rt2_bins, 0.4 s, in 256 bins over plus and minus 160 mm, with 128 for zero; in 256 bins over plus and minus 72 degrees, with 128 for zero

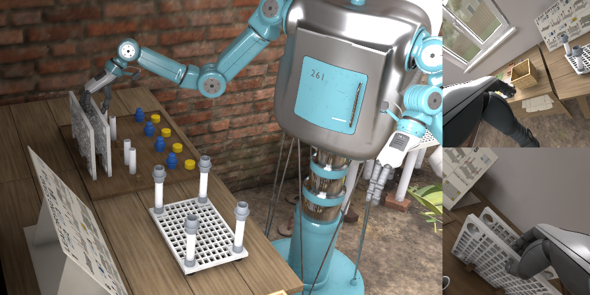R 423 -644 185, 3 -2 -100, 88 -48 4, 21, tips 15 29 124, 21 65 125, 4 65 125. L 387 272 310, 0 0 -100, -100 0 0, 96, tips 15 12 123, 21 -106 124, 4 -106 125. Base. Camera 1481 524 1037, -71 -46 -53, -58 81 7

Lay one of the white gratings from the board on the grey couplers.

0 128 128 87 128 128 128 198 128 129 128 129 127 128 128 128 128 128 128 128 128 128 128 0 128 128 128 128 128 128 128 128 128 128 128 128
